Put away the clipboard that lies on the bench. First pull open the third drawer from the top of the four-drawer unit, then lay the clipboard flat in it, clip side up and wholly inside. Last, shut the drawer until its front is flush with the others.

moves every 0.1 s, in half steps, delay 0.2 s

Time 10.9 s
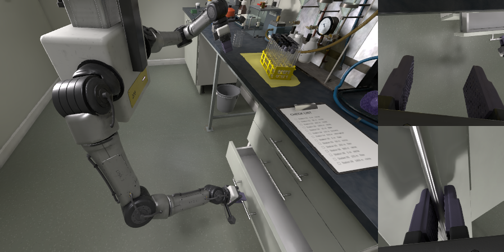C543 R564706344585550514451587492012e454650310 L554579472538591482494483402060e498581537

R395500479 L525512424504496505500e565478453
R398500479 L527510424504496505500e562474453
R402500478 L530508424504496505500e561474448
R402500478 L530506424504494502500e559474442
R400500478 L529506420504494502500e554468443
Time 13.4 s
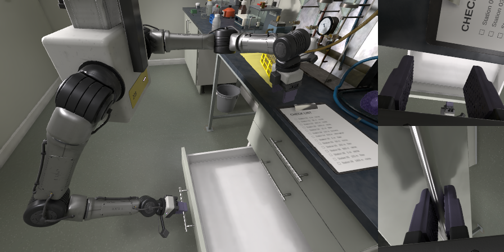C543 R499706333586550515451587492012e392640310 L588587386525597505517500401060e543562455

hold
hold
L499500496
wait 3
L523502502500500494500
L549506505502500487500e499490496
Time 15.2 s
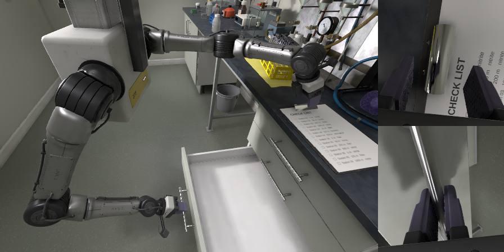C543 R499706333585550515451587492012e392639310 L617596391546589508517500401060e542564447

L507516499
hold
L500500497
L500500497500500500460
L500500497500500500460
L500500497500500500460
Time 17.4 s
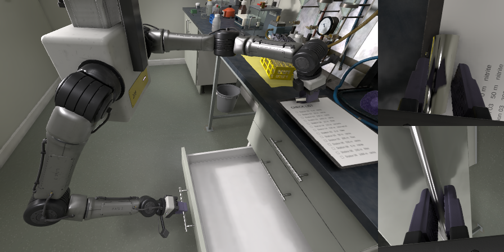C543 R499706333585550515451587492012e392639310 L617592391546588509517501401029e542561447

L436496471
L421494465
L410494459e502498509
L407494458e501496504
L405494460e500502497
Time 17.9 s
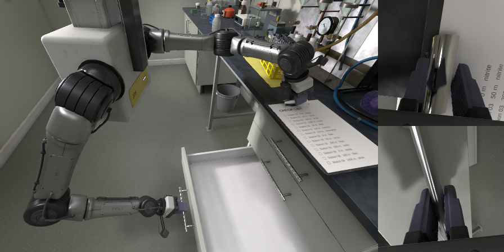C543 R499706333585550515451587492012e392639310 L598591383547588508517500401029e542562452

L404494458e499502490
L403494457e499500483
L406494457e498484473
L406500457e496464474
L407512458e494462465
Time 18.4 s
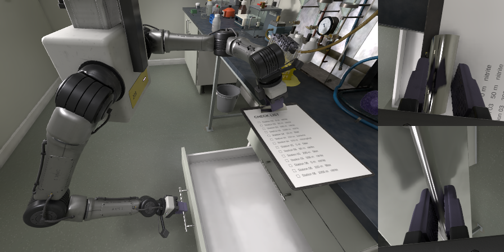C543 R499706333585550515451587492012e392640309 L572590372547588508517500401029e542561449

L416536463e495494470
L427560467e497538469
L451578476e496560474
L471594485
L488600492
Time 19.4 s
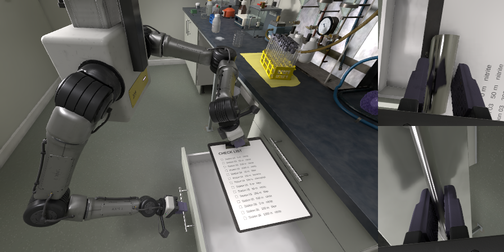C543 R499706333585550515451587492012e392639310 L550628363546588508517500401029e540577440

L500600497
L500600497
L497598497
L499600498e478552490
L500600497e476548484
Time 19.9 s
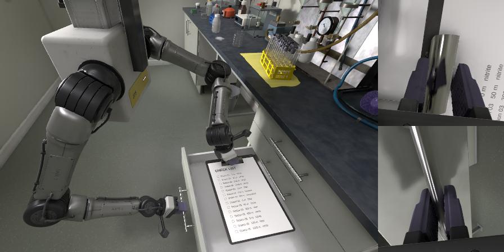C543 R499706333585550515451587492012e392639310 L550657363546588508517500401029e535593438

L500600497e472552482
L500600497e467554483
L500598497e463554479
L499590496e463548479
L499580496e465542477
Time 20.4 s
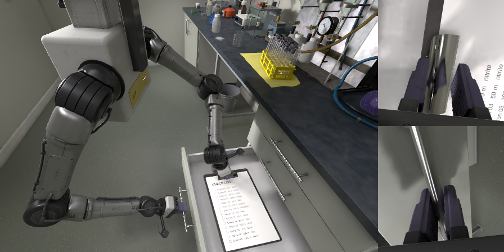C543 R499706333585550515451587492012e392639310 L550688363546588508517501401029e525610432

L500558497
L500538497
L500528497
L500526497
L499524496
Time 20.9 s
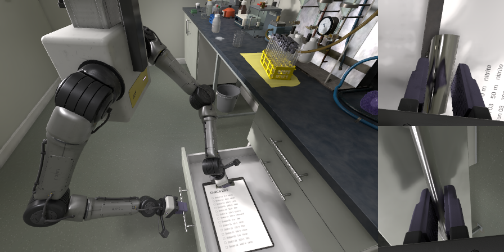C543 R499706333585550515451587492012e392639309 L550704363546588508517500401029e518619427

L500520497
L500510497
L500502497
hold
hold
L500498497
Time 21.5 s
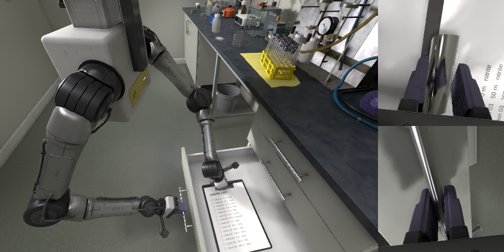C543 R499706333585550515451587492012e392639310 L550708363546588508517500401029e515621425

hold
hold
hold
L500500497500500500523
hold
L500500497
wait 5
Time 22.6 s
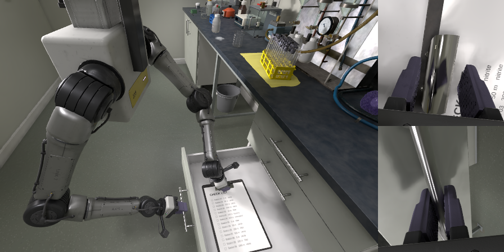C543 R499706333585550515451587492012e392639309 L550708363546588508517500401052e515621426

L500492497
L500472497
L502446496
L502420496
R509502495 L500404497e549448529
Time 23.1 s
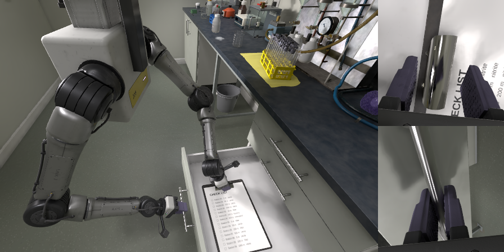C543 R499706333585550515451587492012e392639310 L550704363546588508517500401052e516620427

R527502498 L499396498e548442525
R555502503 L499392496e541444523
R584502510 L500390497e534448518
R603502513 L497390497e530448514
R605502513 L490392498e528446511
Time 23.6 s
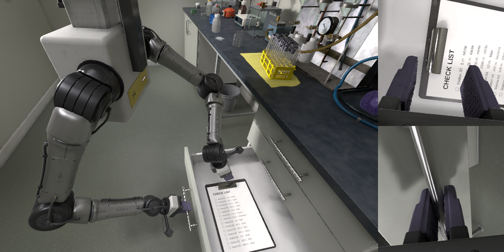C543 R508706335585550515451587492012e401643306 L548673363546588508517500401052e530604436

R603502513 L486396496e524446506
R598500514 L483402496
R600500512 L486414496
R601500514 L492438496
R602500515 L496462498
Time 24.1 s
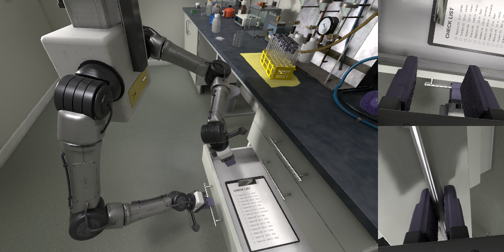C543 R535706339585550515451586491012e428648304 L544646362546588508517500401052e536590438

R602500515 L499482498
R600500515
R600500515
R600500515
R600500515
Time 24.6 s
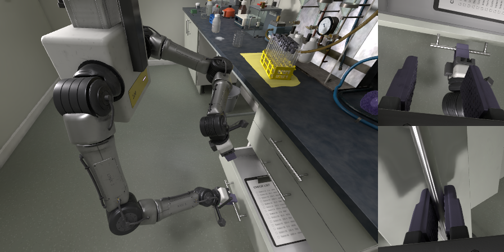C543 R560706344585550515451587491012e449649307 L544641362546588508517500401052e537588438

R594500515
R584500513
R567500511
R546500508
R532500504
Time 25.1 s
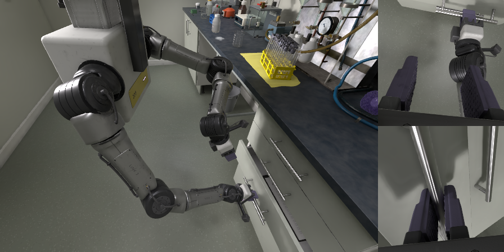C543 R586706348585549517451587492012e478644320 L544641362546588508517500401052e537588438

R527500504
R527500504 L500500500
R525500502
R511500501
R508498501
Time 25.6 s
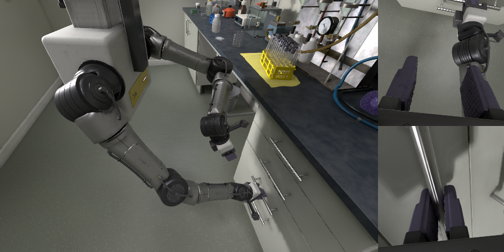C543 R595706350585550516451587492012e486641326 L544641362546588508517500401052e537588438

hold
hold
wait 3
L504498502
L505498503
hold
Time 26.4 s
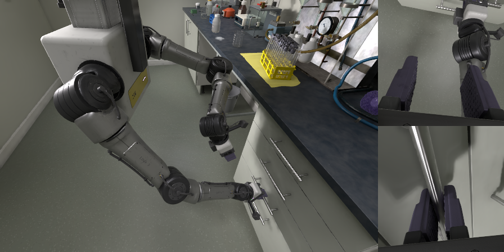C543 R595706350585550516451587492012e487640327 L543641362546588508517500401052e537588438

hold
hold
R503498500500500500500
hold
hold
hold
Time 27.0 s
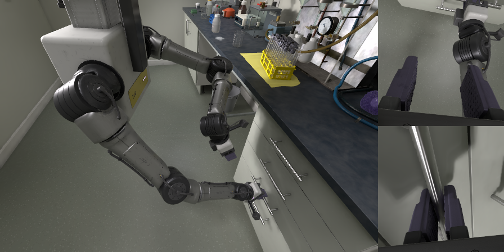C543 R595706350585550516451587492012e487641326 L544641362546588508517500401052e537588438

R503498500500500500524
L502500499
hold
hold
hold
hold
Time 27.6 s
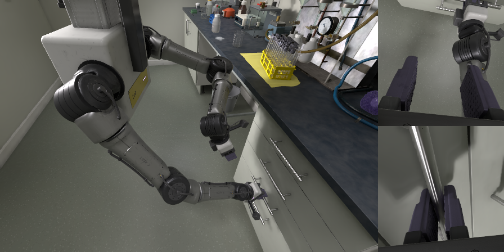C543 R595706350585550516451587492013e487640326 L544641362546588508517500401052e537588438

hold
hold
R497498500
R483490496499502498500
R467480492
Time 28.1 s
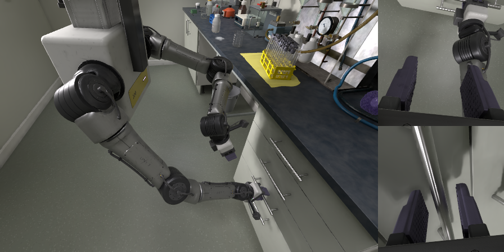C543 R595705350585550516451587492036e487641326 L544641362546588508517500401052e537588438

R444468487497500500503
R430460486500500500504
R429458487
R435462492
R452472493
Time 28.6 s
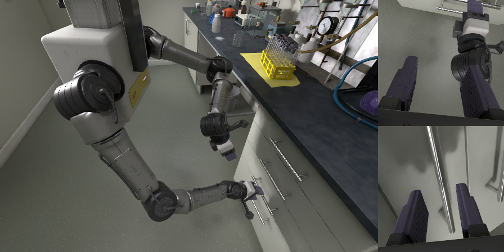C543 R584699347585550515451587491036e474644312 L544641362546588508517500401052e537588438

R469482495
R487490498
hold
hold
hold
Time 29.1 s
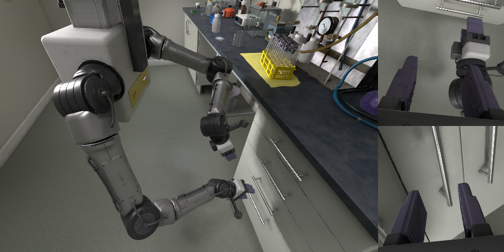C543 R572692345585550515451587492040e464644302 L544641362546588508517500401052e537588438

hold
hold
hold
hold
hold
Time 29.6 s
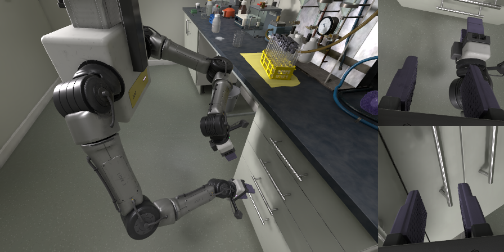C543 R572692345586550515451587492040e464644302 L544641362546588508517500401052e537588438

hold
hold
hold
hold
hold
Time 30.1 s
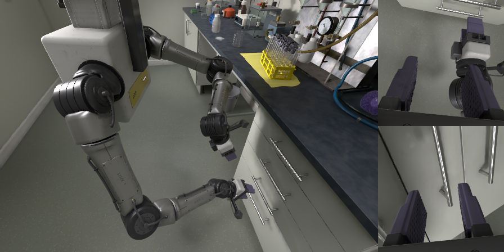C543 R572692345586550515451587492040e464644302 L544641362546588508517500401052e537588438

done
